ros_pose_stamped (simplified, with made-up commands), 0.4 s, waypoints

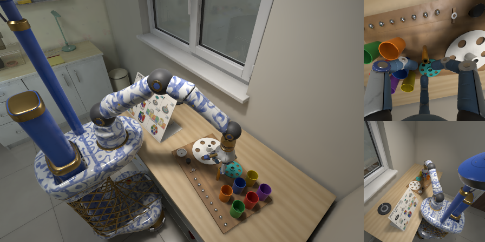R 401 -447 886, 0 1 -100, 76 65 1, 30, tips 0 -23 132, 20 12 132, -20 12 132. Base. Camera -57 -713 1675, 45 56 -70, 78 -62 0
pose: {position: {x: 0.4008, y: -0.4473, z: 0.8863}, orientation: {x: 0.416, y: 0.910, z: 0.004, w: 0.001}}
gripper: {position: 0.0304}
thumb: {thumb_x: 0.0000, thumb_y: -0.0234, thumb_z: 0.1325}
index: {index_x: 0.0200, index_y: 0.0116, index_z: 0.1323}
middle: {middle_x: -0.0200, middle_y: 0.0115, middle_z: 0.1323}
base: {forward: 0.0000, left: 0.0000, turn_left: 0.000}

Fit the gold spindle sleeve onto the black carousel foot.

pose: {position: {x: 0.3994, y: -0.4452, z: 0.7995}, orientation: {x: 0.415, y: 0.910, z: -0.002, w: 0.002}}
gripper: {position: 0.0306}
thumb: {thumb_x: 0.0000, thumb_y: -0.0218, thumb_z: 0.1325}
index: {index_x: 0.0199, index_y: 0.0113, index_z: 0.1325}
middle: {middle_x: -0.0200, middle_y: 0.0113, middle_z: 0.1325}
base: {forward: 0.0001, left: -0.0001, turn_left: 0.000}
